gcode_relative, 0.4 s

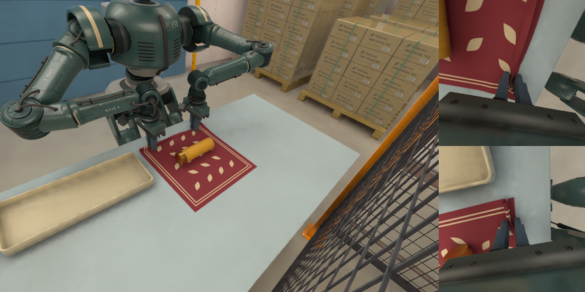R 305 -164 13, 0 0 -100, -100 0 0, 13. L 302 36 13, 0 0 -100, -100 -1 0, 13. Base. Camera 861 -456 570, -48 58 -65, 68 72 14

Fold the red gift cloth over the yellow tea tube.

T1 G91 G1 X2.4 Y-0.2 Z0.0 A0.0 B0.1 C0.0 S3.3
T2 G91 G1 X2.7 Y-0.4 Z0.0 A0.4 B0.0 C0.4 S2.2
